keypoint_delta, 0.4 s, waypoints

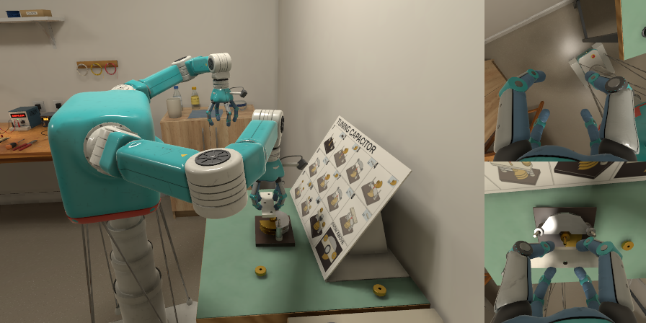R 53 427 739, -1 100 0, -72 -1 -69, 46, tips 0 -30 122, 31 0 122, 0 30 122, -30 0 122. L -84 326 1196, 0 100 0, 46 0 -89, 80, tips 0 46 123, 47 0 124, 0 -47 124, -47 0 124. Base. Camera 1376, -1 39 92, 100 3 0

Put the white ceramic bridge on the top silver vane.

R521508500488500489510501510t500509497i487499496m499488496r514499495 L501501500501500496497500504t500500500i500500500m500500500r500500500 B499500500
